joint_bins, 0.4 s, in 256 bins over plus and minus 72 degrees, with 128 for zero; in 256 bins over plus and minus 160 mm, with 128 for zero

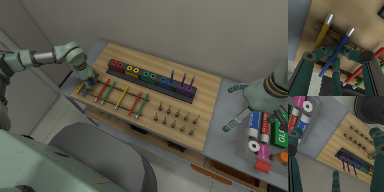R joints 108 59 -89 102 -125 130 80, 460 -347 1092, 0 0 -100, -13 99 0, 142, tips 0 -82 147, 71 41 147, -71 41 147. L joints 64 60 -78 110 -137 102 -9, 434 329 837, 0 0 -100, 89 -46 0, 17, tips 0 18 147, 12 -7 147, -16 -9 147. Torso joints 370. Base. Camera 161 -168 1565, 40 24 -89, 45 -89 -4

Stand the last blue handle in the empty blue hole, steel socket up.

128 128 128 128 128 128 128 255 128 128 128 128 128 128 128 128 128 133 127 128 130 129 133 128 2 128 128 128 128 128 128 130 128 127 128 128 128 128
